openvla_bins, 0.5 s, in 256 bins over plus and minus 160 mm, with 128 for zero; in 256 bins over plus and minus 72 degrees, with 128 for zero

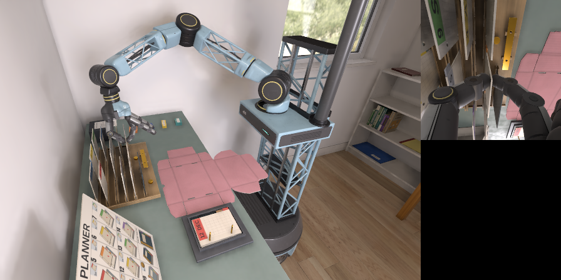R -374 -6 1003, 10 86 50, 92 -27 27, 0, tips 0 -12 175, 30 122 159, 0 8 177, -30 123 159. Base. Camera 717, 3 -84 -55

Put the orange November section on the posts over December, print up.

130 70 90 128 128 128 0 128 133 125 128 119 134 128 122 124 128 119 135 128 128 128
